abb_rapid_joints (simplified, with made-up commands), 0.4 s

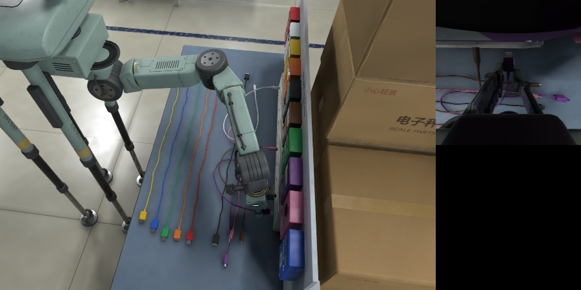R joints -8 102 93 80 -93 -86 -73, 768 -317 64, 17 0 -99, 1 -100 0, 19. Torso joints 612. Base. Camera 693 -717 975, -8 56 -82, 99 14 0
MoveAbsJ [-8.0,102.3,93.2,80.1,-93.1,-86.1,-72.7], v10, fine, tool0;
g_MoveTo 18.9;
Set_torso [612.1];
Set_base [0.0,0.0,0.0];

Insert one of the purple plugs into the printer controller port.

MoveAbsJ [-7.4,102.0,93.2,78.5,-93.0,-86.2,-72.2], v20, fine, tool0;
g_MoveTo 0.0;
Set_base [0.2,0.0,0.0];
